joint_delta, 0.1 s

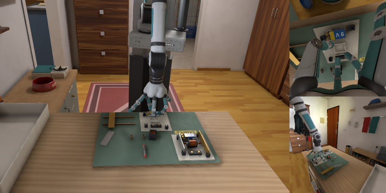R joints -13 43 112 2 24 -29, 538 124 65, 0 0 -100, 76 65 0, 42, tips 0 -30 147, 112 -37 129, 17 23 146, -17 23 147, -108 -35 134. Torso joints 749. Base. Camera 1459 221 618, -88 -14 -46, -18 98 4

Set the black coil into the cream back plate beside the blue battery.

R506544395496563331502t500500501i501500500m501501500r499501499l496499496 B500500500
